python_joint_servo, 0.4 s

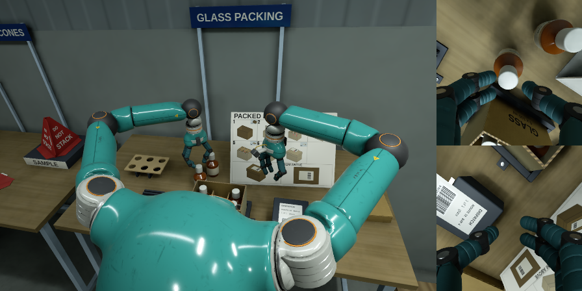R joints 97 54 -71 107 99 -90 25, 425 -109 1035, 3 1 -100, 66 75 3, 25, tips 0 -21 146, 12 21 147, -12 20 147. L joints 90 60 -74 97 -84 88 8, 478 193 984, -1 0 -100, 66 -75 0, 30, tips 0 24 145, 12 -23 146, -12 -23 146. Torso joints 485. Base. Camera -331 -223 1681, 76 31 -57, 33 -94 -6
right.servo_j([1.699, 0.951, -1.246, 1.869, 1.732, -1.579, 0.434])
right.gripper.move(0.025)
right.move_thumb(0.000, -0.021, 0.146)
right.move_index(0.012, 0.021, 0.147)
right.move_middle(-0.012, 0.020, 0.147)
left.servo_j([1.569, 1.048, -1.290, 1.695, -1.467, 1.531, 0.133])
left.gripper.move(0.030)
left.move_thumb(0.000, 0.024, 0.145)
left.move_index(0.012, -0.023, 0.146)
left.move_middle(-0.012, -0.023, 0.146)
torso.move(0.485)
base.move(0.000, 0.000, 0.000)

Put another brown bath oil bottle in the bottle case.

right.gripper.move(0.024)
left.servo_j([1.536, 1.037, -1.304, 1.696, -1.498, 1.498, 0.136])
left.gripper.move(0.021)
left.move_thumb(0.000, 0.019, 0.146)
left.move_index(0.012, -0.018, 0.147)
left.move_middle(-0.012, -0.018, 0.147)
